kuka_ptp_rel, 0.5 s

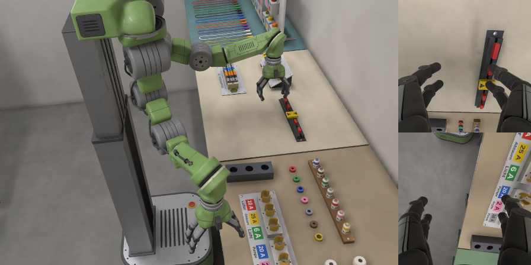R joints 69 -20 72 63 115 154 33, 220 -561 142, 0 0 -100, 98 22 0, 126, tips 18 -74 147, 18 74 147, -18 74 147, -18 -74 147. L joints -1 5 50 50 139 132 -45, 557 157 87, 0 -13 -99, 100 1 0, 84, tips 19 50 147, 18 -50 147, -18 -49 146, -18 49 147. Torso joints 764. Base. Camera 190 -1174 1057, 2 76 -65, 99 -8 -7

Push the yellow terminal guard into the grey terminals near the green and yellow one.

R: PTP_REL {A1 0.14, A2 -0.21, A3 0.18, A4 0.09, A5 0.00, A6 0.06, A7 -0.17}
L: PTP_REL {A1 -6.69, A2 22.27, A3 -19.06, A4 -11.65, A5 11.40, A6 -14.72, A7 13.84}
L: GRIP(84.2)
